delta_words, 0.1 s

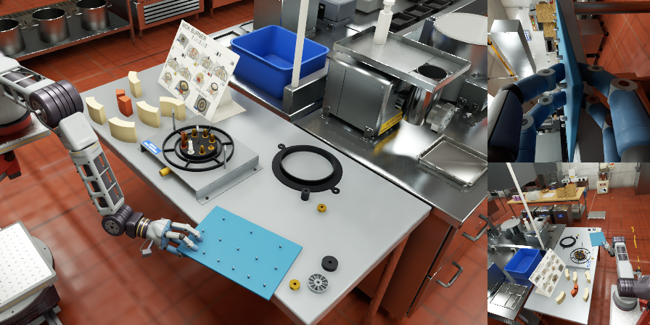R -111 1007 802, 95 11 -28, -11 99 3, 0, tips 18 -8 145, 18 9 145, -18 9 145, -18 -8 145. Base. Camera 1012, 2 65 76, 100 -3 0

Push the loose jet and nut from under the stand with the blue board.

R left 3 down 1 near 1 tipaway 0 close 1t500540467i500448445m500447444r500553446 B500500500
